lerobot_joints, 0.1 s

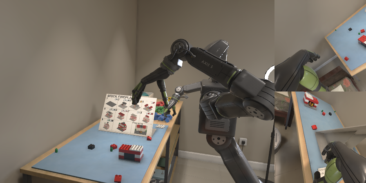R joints 74 103 -92 103 123 -52 -65, 318 -472 920, -3 -2 -100, 67 74 -3, 33, tips 15 14 110, 15 80 110, 6 43 74, -10 40 66, -21 39 59. L joints 59 118 -19 123 115 -81 20, 275 402 1229, 0 0 -100, -100 0 0, 96, tips 15 12 123, 21 -106 124, 4 -106 125, -13 -107 122, -28 -104 102. Torso joints 438. Base. Camera 98 1179 1410, 28 -94 -18, -96 -29 3
{"right_j1.pos": 73.9, "right_j2.pos": 103.4, "right_j3.pos": -92.3, "right_j4.pos": 102.8, "right_j5.pos": 123.0, "right_j6.pos": -52.2, "right_j7.pos": -64.8, "right_grip.pos": 34, "right_thumb_x.pos": 15.1, "right_thumb_y.pos": 13.6, "right_thumb_z.pos": 109.5, "right_index_x.pos": 15.4, "right_index_y.pos": 79.9, "right_index_z.pos": 110.4, "right_middle_x.pos": 6.4, "right_middle_y.pos": 43.2, "right_middle_z.pos": 74.3, "right_ring_x.pos": -9.9, "right_ring_y.pos": 40.0, "right_ring_z.pos": 65.8, "right_little_x.pos": -20.9, "right_little_y.pos": 39.2, "right_little_z.pos": 59.4, "left_j1.pos": 59.0, "left_j2.pos": 118.5, "left_j3.pos": -19.1, "left_j4.pos": 122.6, "left_j5.pos": 115.2, "left_j6.pos": -80.5, "left_j7.pos": 20.4, "left_grip.pos": 100, "left_thumb_x.pos": 15.0, "left_thumb_y.pos": 12.0, "left_thumb_z.pos": 123.1, "left_index_x.pos": 21.1, "left_index_y.pos": -105.7, "left_index_z.pos": 124.2, "left_middle_x.pos": 4.0, "left_middle_y.pos": -106.2, "left_middle_z.pos": 125.3, "left_ring_x.pos": -12.6, "left_ring_y.pos": -106.9, "left_ring_z.pos": 121.5, "left_little_x.pos": -28.2, "left_little_y.pos": -104.4, "left_little_z.pos": 102.2, "t1.pos": 438.1, "forward.pos": 0.0, "left.pos": 0.0, "turn_left.pos": 0.0}

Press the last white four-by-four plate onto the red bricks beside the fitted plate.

{"right_j1.pos": 74.3, "right_j2.pos": 95.8, "right_j3.pos": -94.6, "right_j4.pos": 90.2, "right_j5.pos": 129.3, "right_j6.pos": -58.7, "right_j7.pos": -80.5, "right_grip.pos": 34, "right_thumb_x.pos": 15.1, "right_thumb_y.pos": 13.5, "right_thumb_z.pos": 109.5, "right_index_x.pos": 15.4, "right_index_y.pos": 80.6, "right_index_z.pos": 110.5, "right_middle_x.pos": 6.4, "right_middle_y.pos": 43.4, "right_middle_z.pos": 74.1, "right_ring_x.pos": -10.0, "right_ring_y.pos": 40.2, "right_ring_z.pos": 65.7, "right_little_x.pos": -21.4, "right_little_y.pos": 39.4, "right_little_z.pos": 59.3, "left_j1.pos": 59.0, "left_j2.pos": 118.5, "left_j3.pos": -19.1, "left_j4.pos": 122.6, "left_j5.pos": 115.2, "left_j6.pos": -80.5, "left_j7.pos": 20.4, "left_grip.pos": 100, "left_thumb_x.pos": 15.0, "left_thumb_y.pos": 12.0, "left_thumb_z.pos": 123.1, "left_index_x.pos": 21.1, "left_index_y.pos": -105.7, "left_index_z.pos": 124.2, "left_middle_x.pos": 4.0, "left_middle_y.pos": -106.2, "left_middle_z.pos": 125.3, "left_ring_x.pos": -12.6, "left_ring_y.pos": -106.9, "left_ring_z.pos": 121.5, "left_little_x.pos": -28.2, "left_little_y.pos": -104.4, "left_little_z.pos": 102.2, "t1.pos": 438.1, "forward.pos": 0.0, "left.pos": 0.1, "turn_left.pos": 0.0}
